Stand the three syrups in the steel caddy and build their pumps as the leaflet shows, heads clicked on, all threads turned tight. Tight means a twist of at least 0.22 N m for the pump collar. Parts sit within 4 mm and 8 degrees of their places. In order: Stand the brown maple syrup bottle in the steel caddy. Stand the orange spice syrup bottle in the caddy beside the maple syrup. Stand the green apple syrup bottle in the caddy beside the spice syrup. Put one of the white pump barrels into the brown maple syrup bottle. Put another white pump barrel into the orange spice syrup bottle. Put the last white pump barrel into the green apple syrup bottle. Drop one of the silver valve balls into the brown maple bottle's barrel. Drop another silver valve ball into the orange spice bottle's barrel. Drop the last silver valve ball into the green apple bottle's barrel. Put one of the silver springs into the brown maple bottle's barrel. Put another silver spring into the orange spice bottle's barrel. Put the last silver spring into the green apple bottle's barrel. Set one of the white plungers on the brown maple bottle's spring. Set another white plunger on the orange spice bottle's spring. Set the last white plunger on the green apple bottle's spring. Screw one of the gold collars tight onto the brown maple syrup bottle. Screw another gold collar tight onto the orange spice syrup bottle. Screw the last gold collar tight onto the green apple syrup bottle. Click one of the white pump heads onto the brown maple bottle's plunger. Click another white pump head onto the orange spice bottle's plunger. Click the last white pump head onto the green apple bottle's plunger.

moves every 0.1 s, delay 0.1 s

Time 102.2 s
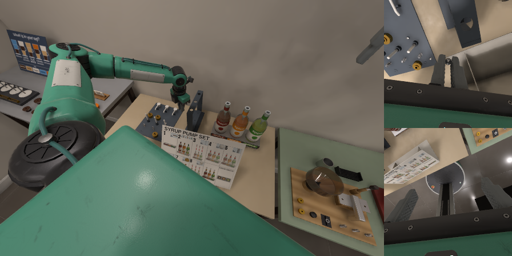C555 R588533300501600500582499442110e630494218 L490647386500600500566500425010e410561360 E535554

L555479499
L556478500
L556479500
L555479500
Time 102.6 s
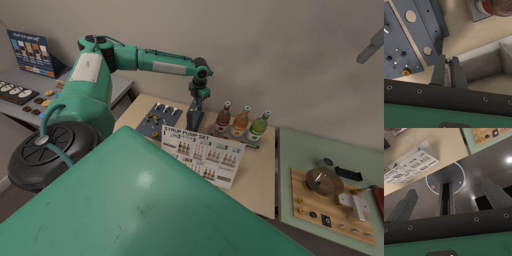C555 R588533300501600500582499442110e630494218 L515638387500600500566500425010e430559367 E535554

L556479500e552494508
L554479499e552493505
L550481499e550493503
L543484499500499499500
